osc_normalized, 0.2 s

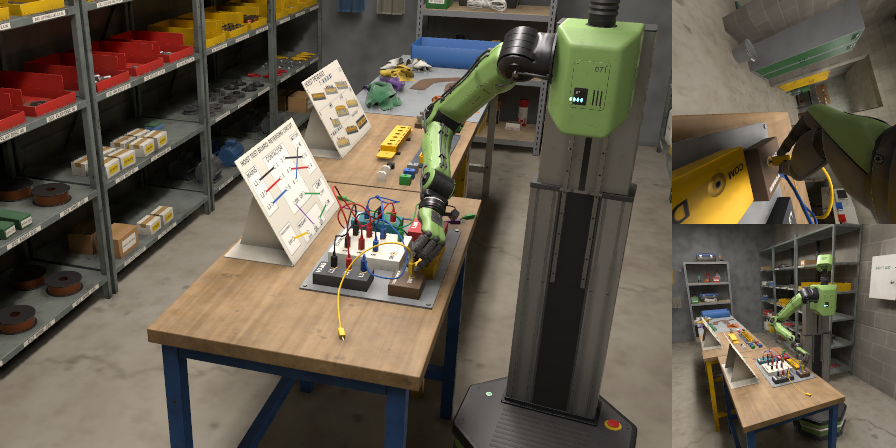R 363 -310 863, 50 -36 -79, 75 64 19, 0, tips 7 36 124, 17 55 126, 6 45 62, -10 43 55. Base. Camera 1945 169 1676, -84 -36 -40, -40 92 1

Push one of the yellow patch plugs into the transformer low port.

[0.002, -0.001, -0.014, 0.000, 0.000, 0.000, 1.00, 0.000, 0.000, 0.000, 0.000, 0.000, 0.000, 0.000, 0.000, 0.000, 0.000, 0.000, 0.000, 0.000, 0.000, 0.000]
